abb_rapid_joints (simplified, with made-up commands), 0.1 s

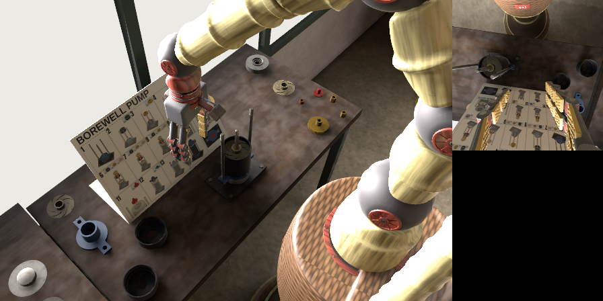R joints -3 -4 33 108 -2 44 3, 477 22 281, 0 -2 -100, -3 100 -2, 77. Torso joints 256. Base. Camera 82 470 1060, 33 -49 -81, -84 -55 -1
MoveAbsJ [-3.4,-4.2,32.5,107.6,-1.7,44.0,3.0], v10, fine, tool0;
g_MoveTo 77.3;
Set_torso [256.2];
Set_base [0.0,0.0,0.0];

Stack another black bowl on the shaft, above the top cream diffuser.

MoveAbsJ [-8.1,-0.9,33.6,105.4,-0.9,41.6,3.6], v300, fine, tool0;
g_MoveTo 102.3;
